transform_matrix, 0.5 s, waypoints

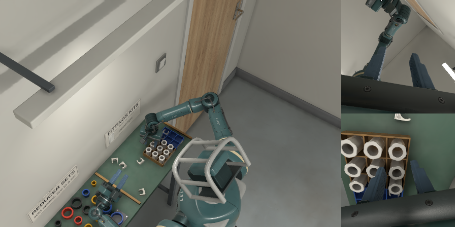R 481 -257 82, 0 -1 -100, 96 30 0, 43. L 445 30 201, -1 -94 34, 47 29 83, 42. Base. Camera -111 683 1764, 29 -55 -78, -83 -55 8
right matrix: -0.295 0.955 -0.001 0.481 0.955 0.295 -0.013 -0.257 -0.012 -0.005 -1.000 0.082; gripper: 0.043
left matrix: 0.881 0.473 -0.007 0.445 -0.165 0.293 -0.942 0.030 -0.443 0.831 0.336 0.201; gripper: 0.042
base: 0.000 0.000 0.000

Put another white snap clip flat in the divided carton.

right matrix: -0.628 0.778 0.002 0.483 0.778 0.628 -0.012 -0.170 -0.011 -0.006 -1.000 0.078
left matrix: 0.881 0.473 -0.007 0.445 -0.165 0.293 -0.942 0.030 -0.444 0.831 0.336 0.200
